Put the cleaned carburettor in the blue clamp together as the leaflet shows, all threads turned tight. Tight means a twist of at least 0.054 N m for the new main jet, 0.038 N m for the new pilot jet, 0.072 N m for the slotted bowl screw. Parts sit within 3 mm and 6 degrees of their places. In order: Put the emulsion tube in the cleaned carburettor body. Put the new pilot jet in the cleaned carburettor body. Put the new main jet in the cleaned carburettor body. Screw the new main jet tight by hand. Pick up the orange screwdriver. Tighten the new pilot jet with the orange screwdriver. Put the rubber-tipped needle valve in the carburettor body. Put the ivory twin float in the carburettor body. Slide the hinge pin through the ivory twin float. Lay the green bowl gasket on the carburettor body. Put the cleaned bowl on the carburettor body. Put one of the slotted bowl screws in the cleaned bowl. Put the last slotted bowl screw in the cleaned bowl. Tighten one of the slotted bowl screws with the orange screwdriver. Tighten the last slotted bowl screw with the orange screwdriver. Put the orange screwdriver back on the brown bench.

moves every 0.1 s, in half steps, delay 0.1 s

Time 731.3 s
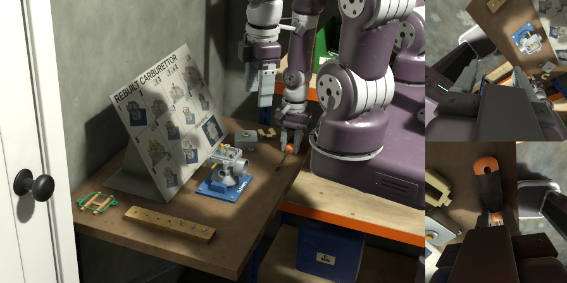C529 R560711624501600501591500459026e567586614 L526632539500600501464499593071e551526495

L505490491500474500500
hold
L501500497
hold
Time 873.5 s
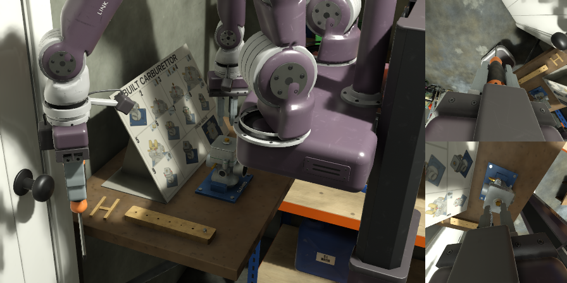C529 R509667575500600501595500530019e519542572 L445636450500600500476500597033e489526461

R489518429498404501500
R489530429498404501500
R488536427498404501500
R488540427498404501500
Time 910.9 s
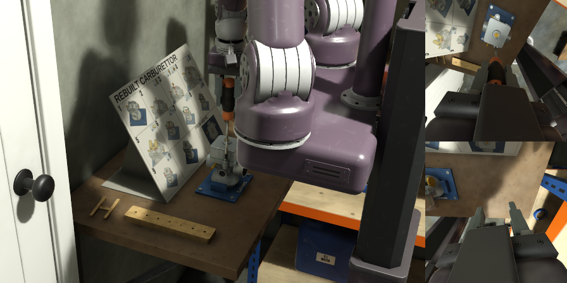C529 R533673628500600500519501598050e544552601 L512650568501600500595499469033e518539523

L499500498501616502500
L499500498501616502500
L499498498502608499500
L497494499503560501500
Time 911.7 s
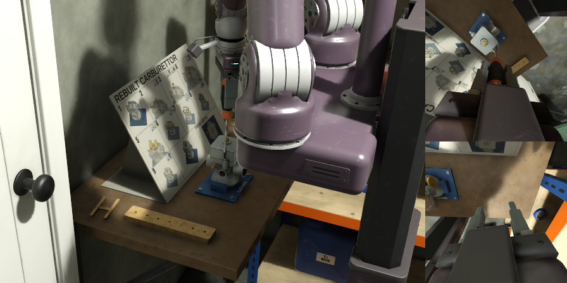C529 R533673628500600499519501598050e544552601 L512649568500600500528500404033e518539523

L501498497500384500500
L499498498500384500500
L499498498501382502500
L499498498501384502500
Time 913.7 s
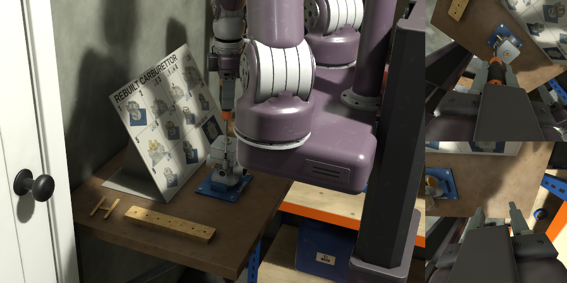C529 R533673628500600500519501598050e544552601 L511650568500600500491500600033e518539523

hold
hold
L501500497499550498500
L501500497499600498500
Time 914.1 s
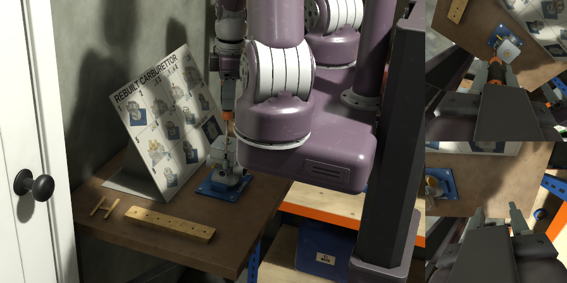C529 R533673628500600500519501598050e544552601 L511650568500600500500500600033e518539523

L503500497499614498500
L503500497500616500500
L503500497500618500500
L501500497500616500500
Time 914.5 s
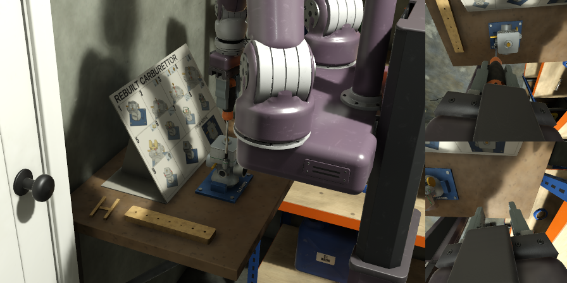C529 R533673628500600500519501598050e544552601 L511650568500600501569500572033e518539523

L501500497498616501500
L501500497498616501500
L499500496500616500500
L499500496500616500500
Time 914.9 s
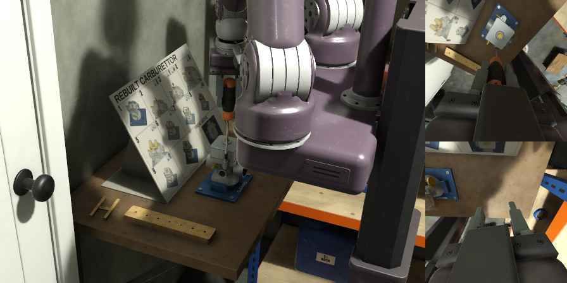C529 R533673628500600500519501598050e544552601 L512650568501600500598499480033e518539524

L499500496501618502500
L499500496501618502500
L499500498501616502500
L499498498501606502500
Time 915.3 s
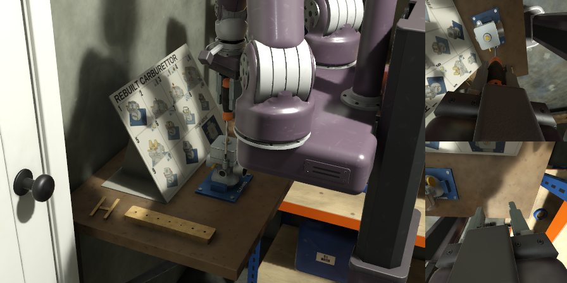C529 R533672628500600500519500598050e544552601 L512650567501600499545499411033e518539524

L499494498503558501500
L497492499503502501500
L497492499501444502500
L501496497501402504500
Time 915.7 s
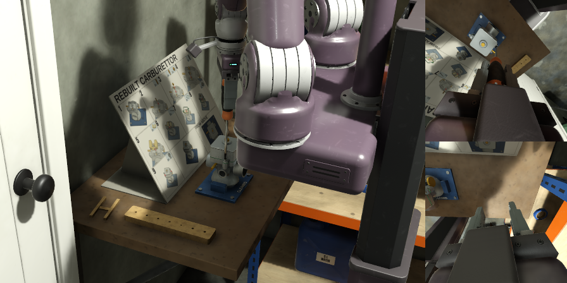C529 R533673628500600499519501598050e544552601 L512649567501600500514500401033e518539523

L504498499501388502500
L502498499500384500500
L499498498500384500500
L499498498501386502500
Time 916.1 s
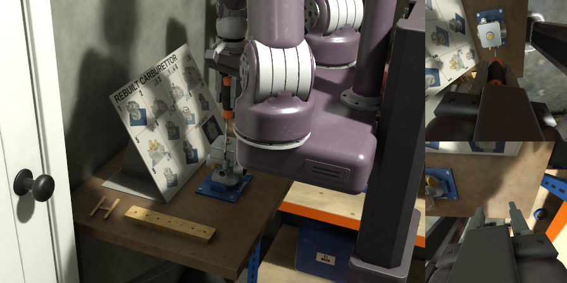C529 R533673628500600500519501598050e544552601 L512649568500600500587500451033e518539523

L499498498501384502500
L499498498500384500500
L499498496500384500500
L499498496501382502500
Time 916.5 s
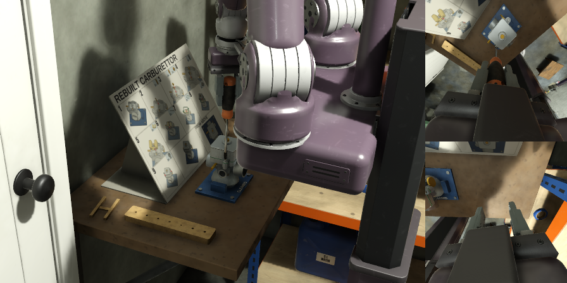C529 R533673628500600500519501598050e544552601 L511649568500600500596500527033e518539523

L501498497501384502500
L501498497503386501500
L500500496503384501500
L502500495500390500500
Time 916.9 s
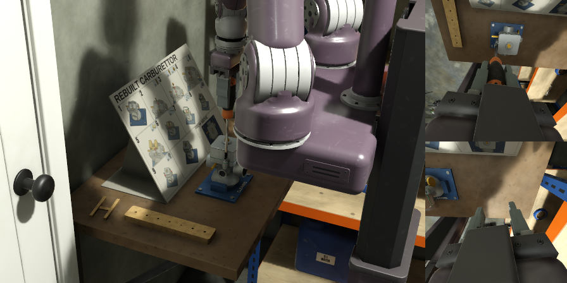C529 R533673628500600499519501598050e544552601 L511649568500600500540500592033e518539523

L503500497500434500500
L501502497500478500500
L497500499
L494500500
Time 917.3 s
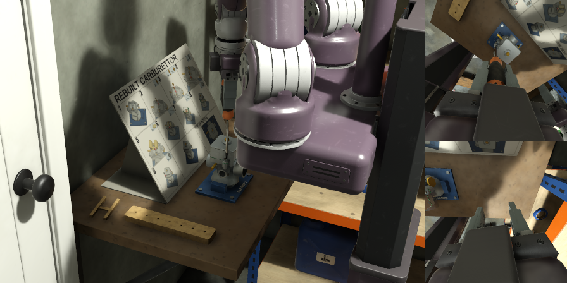C529 R533673628500600500519501598050e544552601 L511650568500600500488500599033e517539523

L494500500
hold
L503502497501508502500
L505504496501512502500
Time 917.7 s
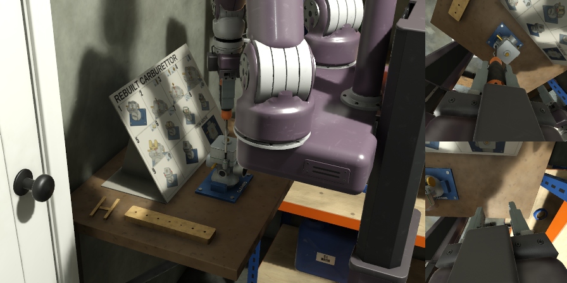C529 R533673628500600500519501598050e544552601 L510650568501600499489501599033e517539524

L505502496501508502500
hold
hold
hold
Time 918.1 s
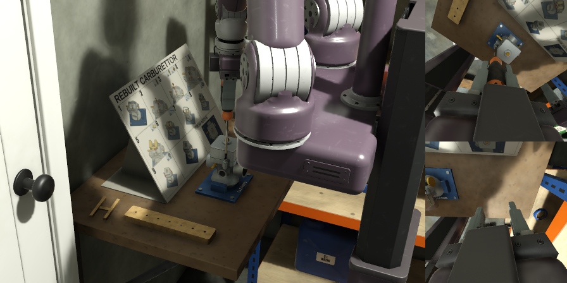C529 R533673628500600500519500598050e544552601 L511650568499600500494500600033e518539524

L501500497501550497500
L501500497501600497500
L503500497499616498500
L503500497500618500500
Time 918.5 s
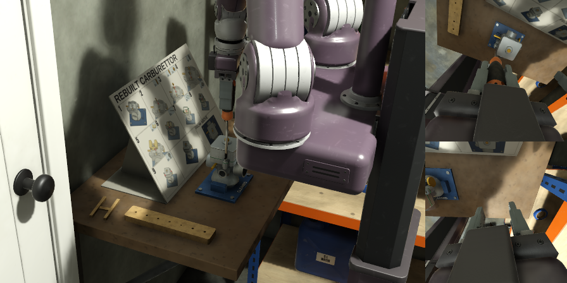C529 R533673628500600500519501598050e544552601 L511650568500600500541500591033e518539524

L503500497500616500500
L501500497500616500500
L501500497500618500500
L499500498500616500500
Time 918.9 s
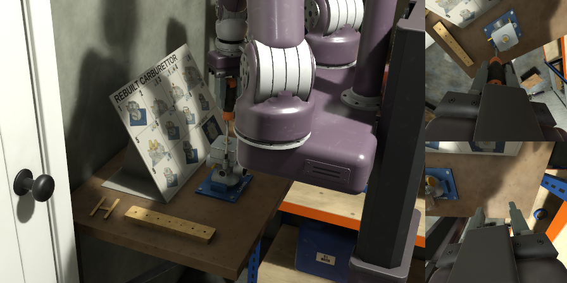C529 R533673628500600500519501598050e544552601 L512650568500600501594500535033e518539524

L499500496500616500500
L500500496501616502500
L501500497501616502500
L499500498501616502500
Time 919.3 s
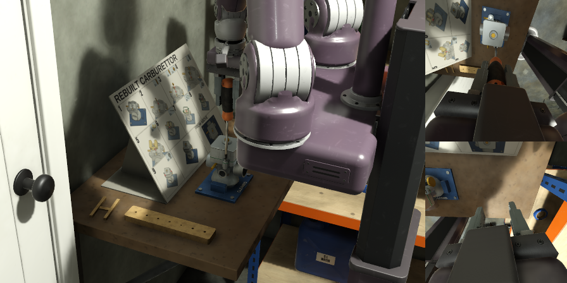C529 R533673628500600500519501598050e544552601 L512650567501600500586499449033e518539524

L499500496501618502500
L499498496503608501500
L497494499503560501500
L498492501501502502500
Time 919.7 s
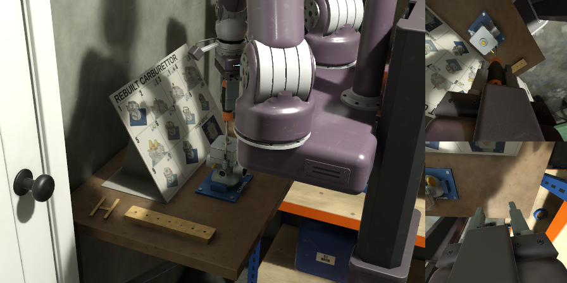C529 R533673628500600500519501598050e544552601 L512650567501600499516499401033e518539524

L500492500501444504500
L501496497501402504500
L501498497501386502500
L499498498500384500500
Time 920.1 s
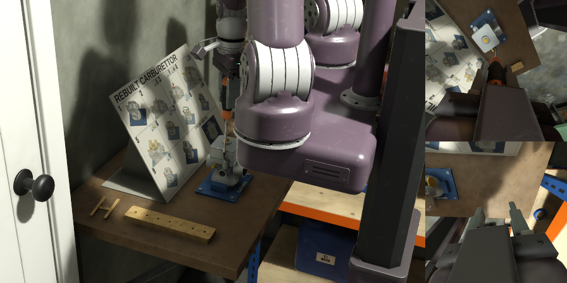C529 R533673628500600499519501598050e544552601 L512649568499600500558500418033e518539523

L499498498500384500500
L499498498500384500500
L499498498501384502500
L501498497501384502500
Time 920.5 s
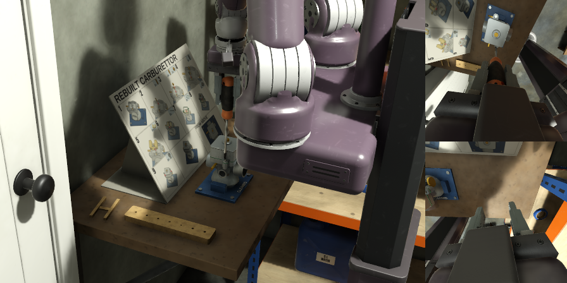C529 R533673628500600500519501598050e544552601 L511649568500600500598500483033e518539523

L501498497501384502500
L501498497500384500500
L499498498502384499500
L499498496503384501500
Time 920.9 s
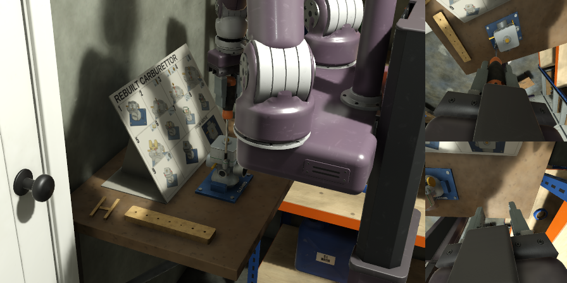C529 R533673628500600500519501598050e544552601 L511649568500600500567500574033e518539523

L500498496501382502500
L503500497500392500500
L503502497500434500500
L501502497501478502500
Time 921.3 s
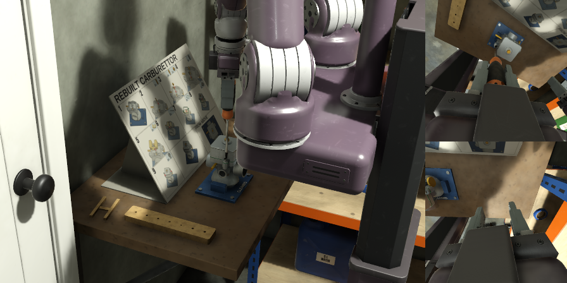C529 R533673628500600500519501598050e544552601 L511650568500600500492500600033e518539523

L497500499
L494500500500500500500
L494500500
hold
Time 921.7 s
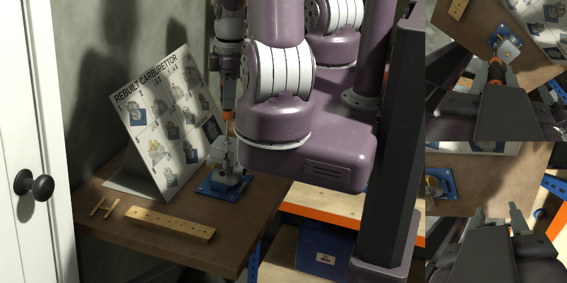C529 R533672628500600500519500598050e544552601 L511650568501600499488501599033e517539524

L501502497501508502500
L505504496501512502500
L505502496503508501500
L502500495502504499500
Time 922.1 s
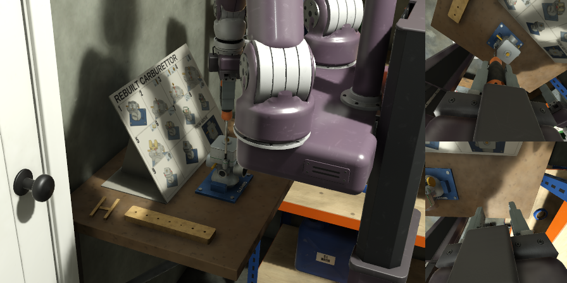C529 R533672628500600500519501598050e544552601 L511650568499600500493500600033e518539524

hold
hold
L502500499499540498500
L502500499499580498500
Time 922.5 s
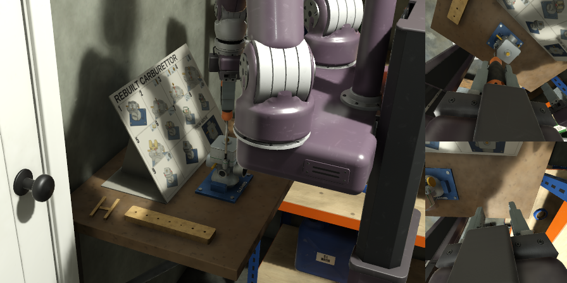C529 R533673628500600500519501598050e544552601 L511650568500600500498500600033e518539524

L503500497500594500500
L503500497500594500500
L501500497499594498500
L501500497499594498500
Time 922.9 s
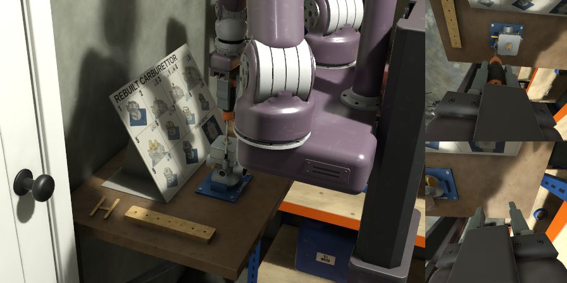C529 R533673628500600500519501598050e544552601 L511650568500600500564500577033e518539524

L500500496500594500500
L500500496500594500500
L501500497500592500500
L501498497499586503500
